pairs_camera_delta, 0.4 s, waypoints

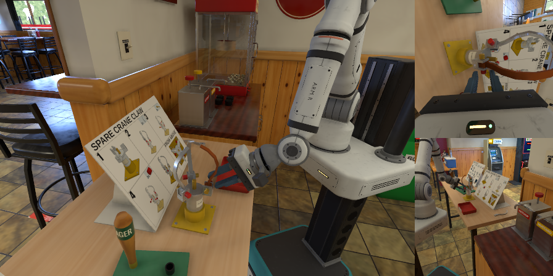R 24 117 612, -81 40 43, -54 -80 -26, 26. Base. Camera 1423, 1 -89 -46

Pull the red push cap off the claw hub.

position x=-10 y=+6 z=+6 rotation rx=+0.0 ry=-0.1 rz=+0.0 | base forward=+0 left=+0 turn_left=+0.0
